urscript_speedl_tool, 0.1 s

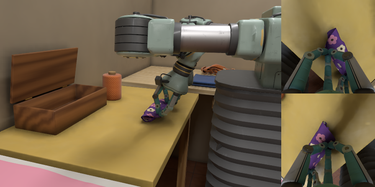R 123 281 993, -36 93 12, 88 37 -28, 2, tips 0 -9 146, 8 4 146, -8 5 145. L 80 280 856, -36 93 11, -88 -38 27, 2, tips 0 8 147, 8 -4 146, -9 -5 145. Base. Camera 316, 1 25 97, 100 -3 0

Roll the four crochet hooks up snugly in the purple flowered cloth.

speedl(in_tool([0.001, -0.017, -0.072, 0.00, 0.00, 0.00]), a=5) # right
rq_move(204) # right
set_thumb([0.000, -0.017, 0.003]) # right
set_index([0.022, 0.010, 0.002]) # right
set_middle([-0.021, 0.010, 0.004]) # right
speedl(in_tool([-0.002, 0.024, -0.076, 0.00, 0.00, 0.00]), a=5) # left
rq_move(206) # left
set_thumb([0.000, 0.017, -0.008]) # left
set_index([0.009, -0.015, -0.001]) # left
set_middle([-0.014, -0.007, -0.003]) # left
set_base([0.000, 0.000, 0.00])
